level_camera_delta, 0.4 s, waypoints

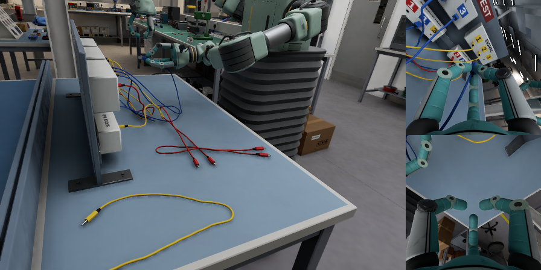R -238 147 1135, -6 100 -2, -70 -3 72, 26, tips 0 -21 132, 18 10 132, -18 11 133. L -186 198 984, -95 10 -29, -10 -99 -1, 8, tips 0 10 145, 11 -6 147, -13 -7 146. Base. Camera 384, 4 46 89, 100 -8 0

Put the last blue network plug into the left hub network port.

R513505563504433494501t500500500i500500500m500500500 L553513396502495493492t500489494i480508488m521507488
